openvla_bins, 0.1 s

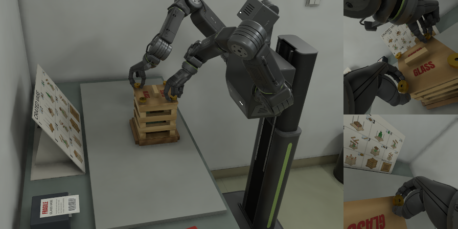R -140 -122 1569, -4 85 53, -86 -30 41, 20, tips 12 22 104, 21 55 106, 5 55 104, -9 35 48, -18 35 43. L 9 -71 1496, -5 85 53, 87 -22 44, 33, tips 13 -17 104, 20 -62 106, 6 -62 105, -8 -34 55, -18 -33 50. Base. Camera 1788, 5 -85 -53

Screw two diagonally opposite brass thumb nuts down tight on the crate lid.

128 128 128 128 128 128 18 128 128 128 128 128 128 128 128 128 128 128 128 128 128 128 128 128 128 128 128 128 103 128 128 128 128 128 128 128 128 128 128 128 128 128 128 128 128 128 128
